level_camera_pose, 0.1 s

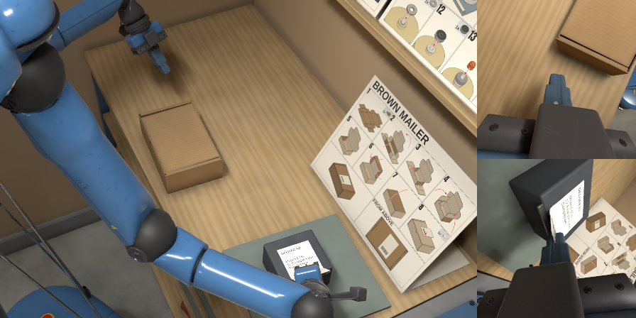R 162 1145 680, 12 68 73, -26 -68 68, 0. L -195 1119 1311, 46 83 -32, -75 17 -64, 0. Base. Camera 1255, 0 75 66, 100 -1 0
R541786420512568573474432568000 L451780578546583468425517436000 B500500500

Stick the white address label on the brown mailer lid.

R541786420512567573473432568000
